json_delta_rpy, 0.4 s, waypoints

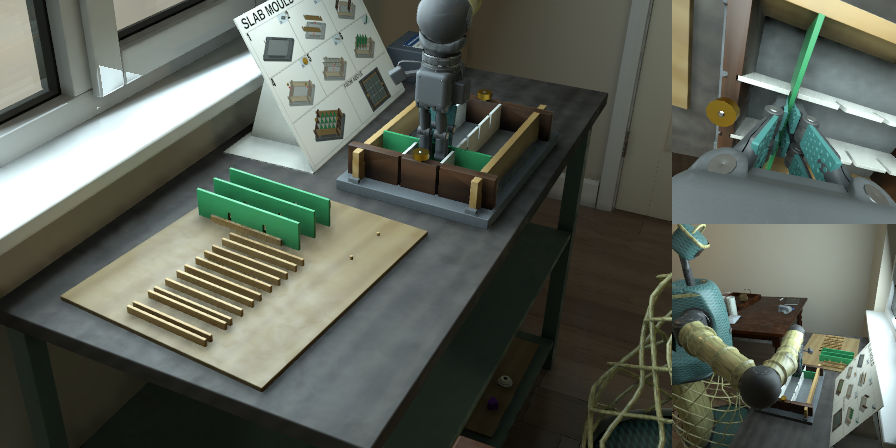R 549 -202 74, 1 0 -100, -43 -90 0, 4. Camera 633 1177 754, 5 -85 -52, -100 -6 0

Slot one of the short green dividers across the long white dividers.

{"arm": {"position": {"x": 0.1, "y": 0.2, "z": -6.0}, "rotation": {"roll": 0.2, "pitch": 0.4, "yaw": 0.0}, "grip": 0.00}}
